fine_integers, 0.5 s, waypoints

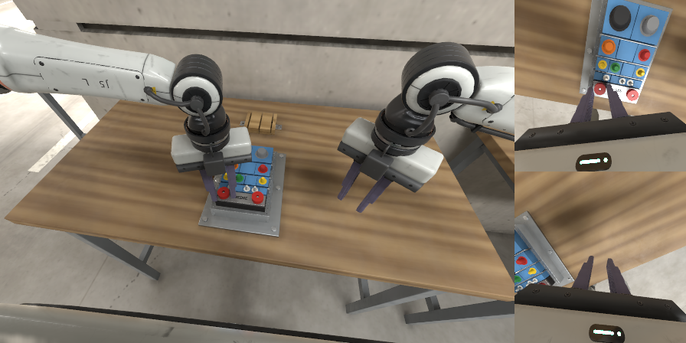R 390 -171 113, 0 0 -100, -61 -79 0, 32. L 395 109 87, 0 0 -100, 29 -96 0, 31. Base. Head 5 52. Camera 145 7 491, 62 6 -78, 10 -100 0
39011,-17056,11270,29730,-10130,44,3218,39522,10892,8683,-31054,-4630,18,3136,0,0,0,952,8989

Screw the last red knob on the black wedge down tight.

38995,-16974,11259,29734,-10072,7,3218,39522,10941,8701,-31198,-3583,5,1936,11,16,0,947,8989
